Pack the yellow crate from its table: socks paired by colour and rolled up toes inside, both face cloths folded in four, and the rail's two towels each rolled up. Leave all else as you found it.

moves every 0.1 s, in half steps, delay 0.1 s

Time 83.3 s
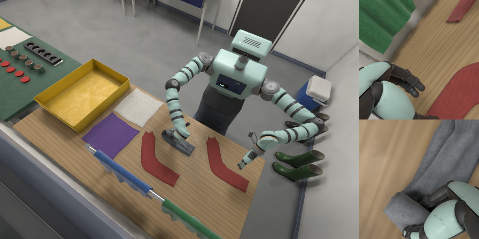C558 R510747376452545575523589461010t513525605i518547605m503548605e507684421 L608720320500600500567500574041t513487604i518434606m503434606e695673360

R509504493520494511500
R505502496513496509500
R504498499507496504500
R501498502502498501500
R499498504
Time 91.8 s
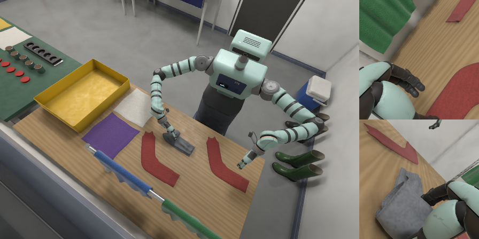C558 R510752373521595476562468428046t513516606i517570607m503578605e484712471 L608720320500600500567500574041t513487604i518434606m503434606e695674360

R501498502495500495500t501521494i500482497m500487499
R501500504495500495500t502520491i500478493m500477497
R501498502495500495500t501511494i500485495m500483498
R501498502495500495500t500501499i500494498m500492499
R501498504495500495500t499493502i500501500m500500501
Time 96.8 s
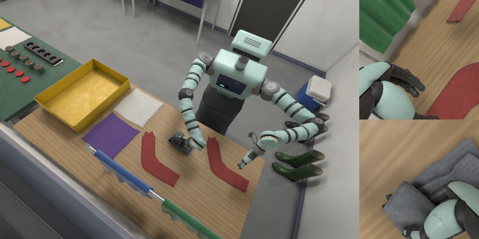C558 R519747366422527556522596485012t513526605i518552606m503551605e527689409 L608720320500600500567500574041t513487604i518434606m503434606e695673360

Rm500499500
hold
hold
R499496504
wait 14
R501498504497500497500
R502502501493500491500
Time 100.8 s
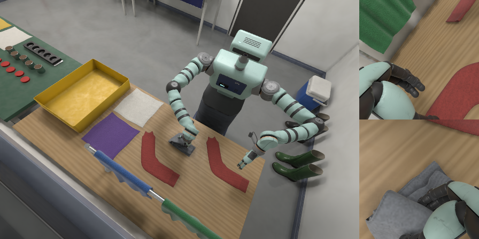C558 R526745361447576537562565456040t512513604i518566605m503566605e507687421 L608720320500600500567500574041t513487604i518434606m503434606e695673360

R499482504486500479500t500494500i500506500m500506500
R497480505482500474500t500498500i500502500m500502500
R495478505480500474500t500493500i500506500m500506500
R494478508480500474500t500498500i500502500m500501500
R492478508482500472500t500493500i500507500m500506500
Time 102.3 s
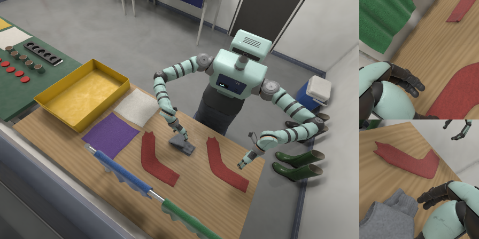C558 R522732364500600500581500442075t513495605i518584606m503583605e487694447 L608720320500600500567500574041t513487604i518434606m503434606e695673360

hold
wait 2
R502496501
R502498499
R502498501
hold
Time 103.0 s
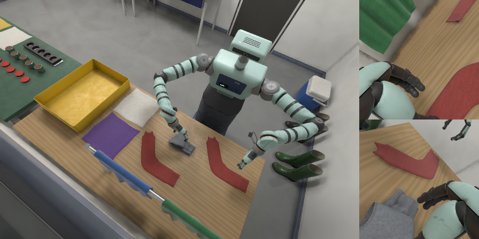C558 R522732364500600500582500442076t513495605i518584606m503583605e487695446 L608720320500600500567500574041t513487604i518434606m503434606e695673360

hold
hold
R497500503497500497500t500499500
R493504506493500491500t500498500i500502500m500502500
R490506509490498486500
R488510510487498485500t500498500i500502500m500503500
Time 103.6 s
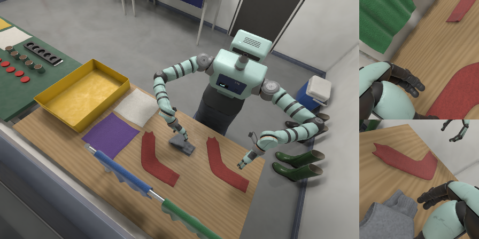C558 R522733364505600497582494442078t512494604i518585606m503584605e487697449 L608720320500600500567500574041t513487604i518434606m503434606e695673360

R488514510487498483500
R490514507486498481500t500498499i500502499m501503500
R491516507486498481500
R495516505489500484500
R499518504493500490500m500501500
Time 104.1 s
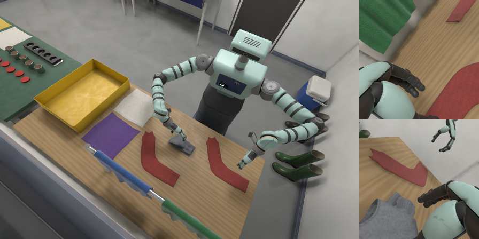C558 R519738365522596485580474446081t512492604i518585606m504588605e486706455 L608720320500600500567500574041t513487604i518434606m503434606e695673360

R501520502
R501520502
R501522502
R501522502
R501522504
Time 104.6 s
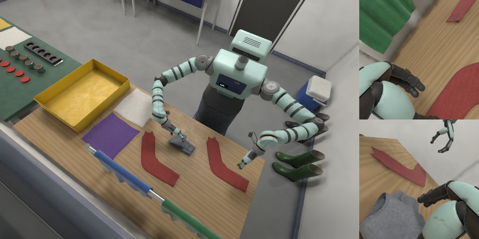C558 R519744365525595483579470446081t512491603i518584606m504588605e488711456 L608720320500600500567500574041t513487604i518434606m503434606e695673360

R501524504
R501522502
R502516501
R502512501t500502501i500501500m500497500
R501506502498500499500
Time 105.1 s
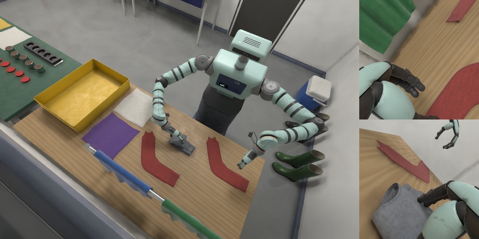C558 R519750365525595483579470446081t512491603i518585606m504588605e489714456 L608720320500600500567500574041t513487604i518434606m503434606e695673360

R501500502496500495500t500504501m500498500
R502498501496500495500
R502498501496500495500t500508502i500498501m500498500
R502496501496500493500t500502500i499500500
R502498501494500493500t500503500i500495500m500495500
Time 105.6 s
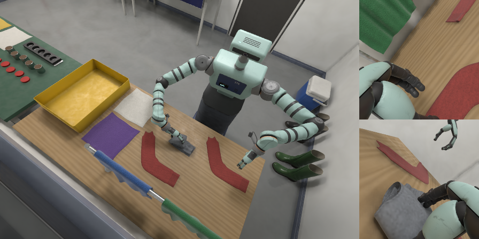C558 R519751365529594480577465447075t512497605i518584606m504585605e490717457 L608720320500600500567500574041t513487604i518434606m503434606e695673360

R502498501495500495500i500498499m500495500
R501498502496500495500t500502499i500496499m500495500
R500500500496500493500t500503500i500497500m500495500
R502500499496500493500t500504500i500495500m500495500
R502500501496500493500t500505500i500495500m500495500
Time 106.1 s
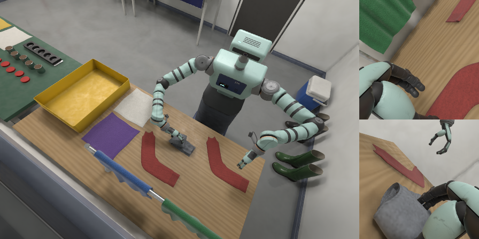C558 R520751365534591477575459449068t513499605i518580605m504579605e490718457 L608720320500600500567500574041t513487604i518434606m503434606e695673360

R502502501494500493500t500507500i500496500m500495500
R502502501494500493500t500505500i500495500m500495500
R502502501496500493500t500505500i500495500m500495500
R502500501496500493500t500505500i500495500m500495500
R501500502494500493500i500495500m500495500
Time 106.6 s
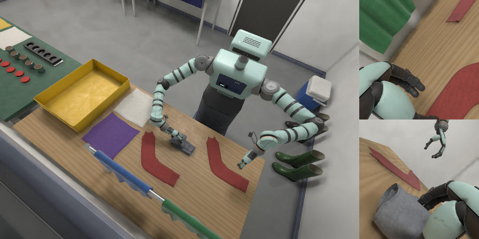C558 R520751365540588473572452451052t513506604i518571605m504571605e492721458 L608720320500600500567500574041t513487604i518434606m503434606e695674360

R501500502494500493500t500504500i500495500m500495500
R502500501495500495500t500504500i500495500m500495500
R502500501496500495500t500504500i500495500m500495500
R501498502496500493500t500504500i500495500m500495500
R501498502t500504500
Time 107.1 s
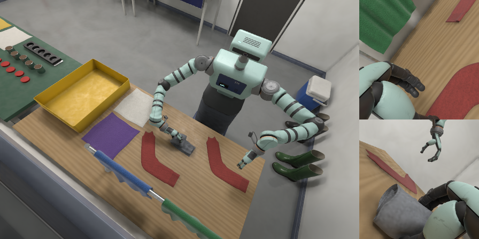C558 R520751365545584470570446453039t513512604i518564605m504564605e493724459 L608720320500600500567500574041t513487604i518434606m503434606e695673360

Rt500504500
Rt500506499i500495499m500497499
Rt501517496i500488497m500493498
Rt502521494i500485496m500491497
Rt501514497i500490498m500494499
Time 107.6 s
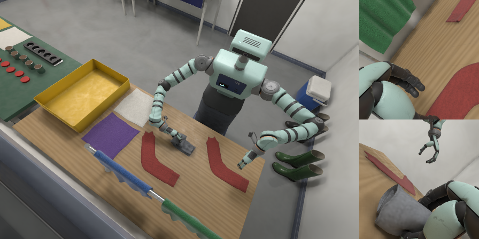C558 R520752365546583469569445453026t513520604i518558604m504559605e493724459 L608720320500600500567500574041t513487604i518434606m503434606e695673360

Rt500504500i500496500
Rt500500501i500498500
Rt499499501i500498500m500498501
Rt499499501
Rt499498501i500499501
hold
Rt500499500
hold
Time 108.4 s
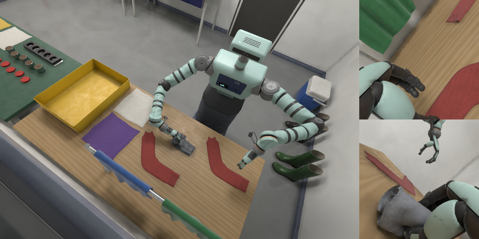C558 R520751365546583469569445453016t513524604i518552605m504553605e493724459 L608720320500600500567500574041t513487604i518434606m503434606e695673360

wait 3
R502496501501500504500t500500501
R502494501504500507500
R502492501507500509500e490480493
R504492501507500510500t500501500m500499500
R504490501511500516500m500498500
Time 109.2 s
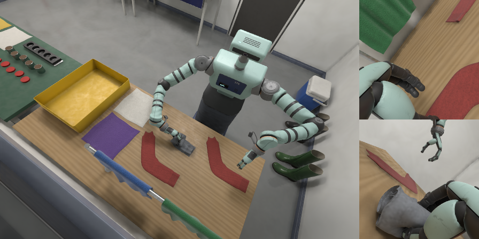C558 R520751365541587472572450451017t513523605i518552605m504553605e491721458 L608720320500600500567500574041t513487604i518434606m503434606e695674360

R504488501514500521500
R508486498518500526500
R508486498520500528500
R508486500520500528500
R506484500521500529500
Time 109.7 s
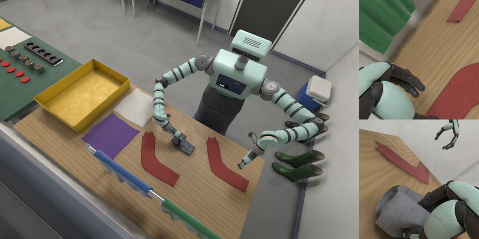C558 R521749364520597486580475445016t513523605i518552605m504552605e488710453 L608720320500600500567500574041t513487604i518434606m503434606e695674360

R508484498521500529500
R508486498518500528500
R508486498518500528500
R510486497520500528500
R510490497521500529500
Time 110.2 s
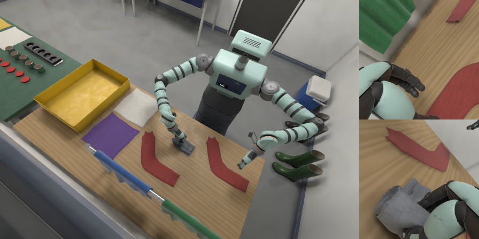C558 R522746364496600503582505444016t513523605i518552605m504551605e489701445 L608720320500600500567500574041t513487604i518434606m503434606e695674360

R508492498521500529500
R510492497520498528500
R510494497518498528500
R508496498519500530500
R510498499521500529500
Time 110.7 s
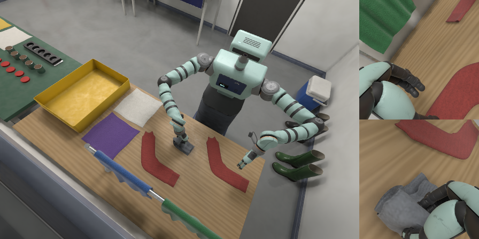C558 R523745363469593521577537448016t513523605i518552605m504551605e495692434 L608720320500600500567500574041t513487604i518434606m503434606e695674360

R510498499521500529500
R510498497519500530500
R512498497519500530500
R512498497521500529500
R512500497520500528500
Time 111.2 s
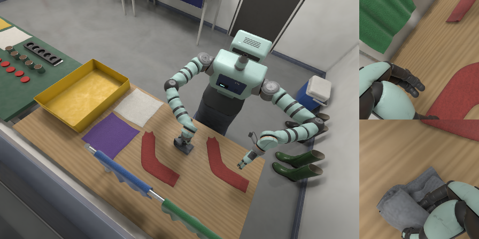C558 R525745363445575537562566458016t513523605i518552605m504551605e506686421 L608720320500600500567500574041t513487604i518434606m503434606e695674360

R512500497518500528500
R510500497519500530500
R510500497519498530500
R510500499518498526500
R510500499515500523500
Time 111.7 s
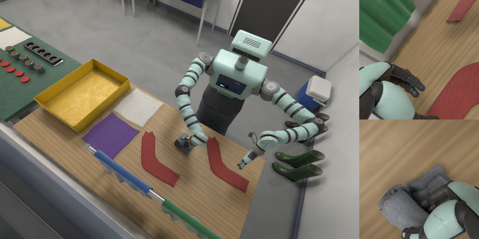C558 R527745361428549549540587473016t513523605i518552605m504551605e523686410 L608720320500600500567500574041t513487604i518434606m503434606e695674360

R506500500512500520500
R504498501510500514500
R503498503507498509500
R502498506501498504500
hold
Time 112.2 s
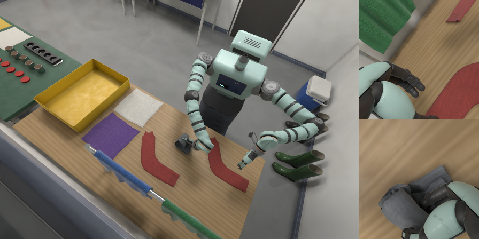C558 R529745361421531554526595483016t513523605i518552605m504551605e535689406 L608720320500600500567500574041t513487604i518434606m503434606e695674360

hold
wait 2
R499496504
R497496505
hold
hold
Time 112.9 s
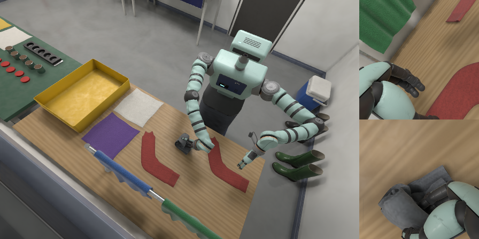C558 R529745361421531553525595483016t513523605i518552605m504551605e535689406 L608720320500600500567500574041t513487604i518434606m503434606e695674360

hold
R501500504497500497500
R503504503494500493500
R502506501493500490500
R502508501492502486500
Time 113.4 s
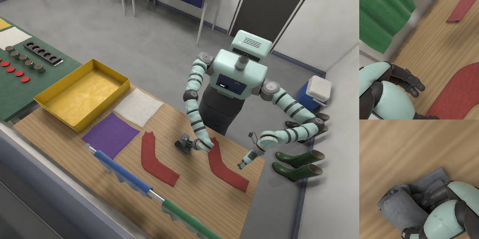C558 R529746360423536552530593480016t513523605i518552605m504551605e533689407 L608720320500600500567500574041t513487604i518434606m503434606e695674360

R502506501489502484500
R502504501490500486500
R501500502490500486500t500499499i500502500m499503500
R499496504490500486500t500500499i500503500
R499494504492500488500t500494500i500509500m500510500
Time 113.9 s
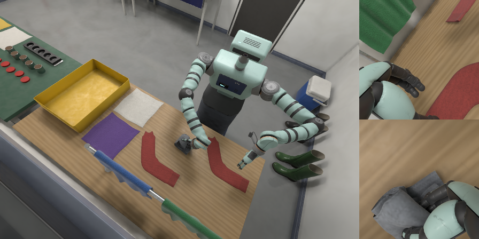C558 R530748360429551548542586471018t513523604i518553605m503553605e525688410 L608720320500600500567500574041t513487604i518434606m503434606e695674360

R497494505493500490500t500499500i500504500m500504500
R499494504493500490500t500494500i500508500m500508500
R499492504493500490500t500498500i500503500m500503500
R497492503493502490500t500493500i500507500m500508500e484494509
R499492502493502490500t500497500i500502500m500503500
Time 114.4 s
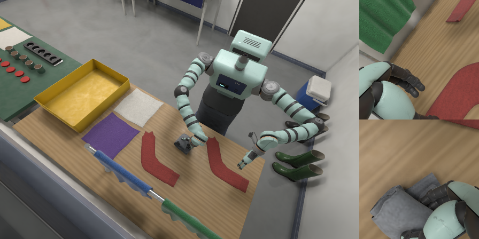C558 R530748360434561545550579466032t513517604i518562605m503562605e519686413 L608720320500600500567500574041t513487604i518434606m503434606e695674360

R499492504493500490500t500493500i500506500m500507500
R499492504492500488500t500498500i500502500m500502500
R501490502492500486500t500493500i500507500m500506500
R504488501490500486500t500498500i500502500m500502500
R506486498490500486500t500493500i500507500m500507500
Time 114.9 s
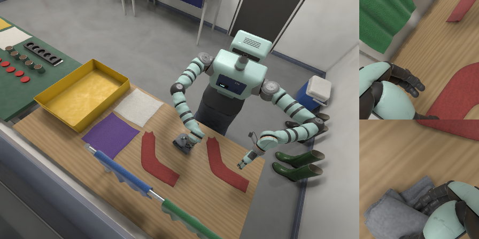C558 R531746360442571540559570460046t513510604i518569605m503569605e513686416 L608720320500600500567500574041t513487604i518434606m503434606e695674360

R509482495490500486500t500498500i500502500m500502500
R512480497490500486500t500493500i500507500m500506500
R508480498490500486500t500498500i500502500m500501500
R504480499489500482500t500493500i500506500m500507500
R501478502486500481500t500498500i500501500m500502500
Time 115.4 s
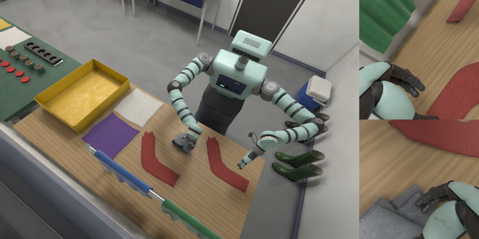C558 R533742358451581533567559455056t512505604i518574605m503574605e510685418 L608720320500600500567500574041t513487604i518434606m503434606e695674360

R497478505485500477500t500494500i500506500m500506500
R495478505482500474500t500498500i500502500m500502500
R493478506482500472500t500495500i500505500m500505500
R494478508482500472500t500498500i500502500m500502500
R492478508482502472500t500496500i500504500m500504500
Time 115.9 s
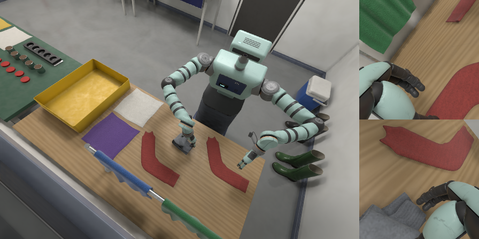C558 R533737358472594519578534447069t512499604i518580605m503580605e500687427 L608720320500600500567500574041t513487604i518434606m503434606e695674360

R490476509482502472500
R490478509482500474500t500496500i500503500m500504500
R492480508483500478500
R492484508487500483500i499502500
R494488508492500486500
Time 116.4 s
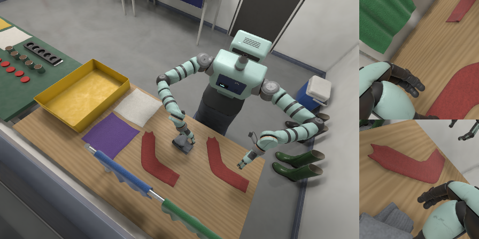C558 R532732359496600502583504444079t512493604i518585605m503585605e491693439 L608720320500600500567500574041t513487604i518434606m503434606e695674360

R497492505495500491500
hold
R501496502
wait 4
R502498501
hold
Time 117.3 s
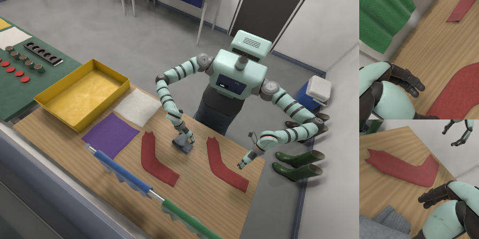C558 R531731360501600500583500444079t512493604i517586605m503585605e491694440 L608720320500600500567500574041t513487604i518434606m503434606e695674360

R501496502
hold
hold
R493500506496500495500t500499500m500501500
R484506511493500491500i500501500m500502500
R477510515490498486500
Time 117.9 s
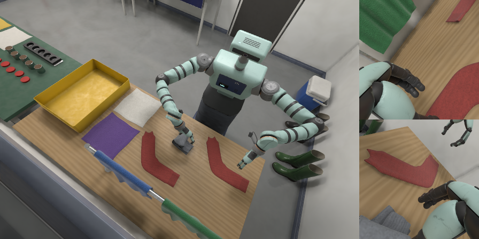C558 R531732360503600498583497444080t512493604i517586605m503585605e490696442 L608720320500600500567500574041t513487604i518434606m503434606e695674360

R475512515487498483500t501499500
R476516517486498481500
R478516517486498479500i500502499m500501500
R482518511486496479500t500499500
R490520507489496482500
